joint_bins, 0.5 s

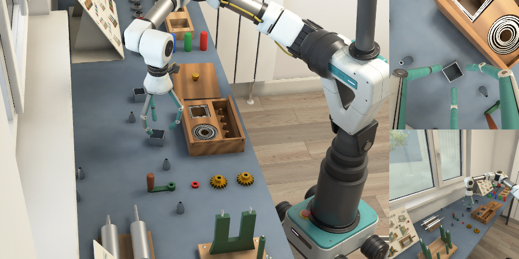R joints -43 128 56 92 -70 85 133, 589 -278 68, -1 0 -100, 20 98 0, 60, tips 0 -37 200, 32 18 199, -32 18 199. Torso joints 190. Base. Camera 1342 974 1287, -44 -62 -64, -83 56 3

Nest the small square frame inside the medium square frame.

126 128 126 129 127 124 128 88 128 128 128 128 128 128 128 128 128 128 128 128 128
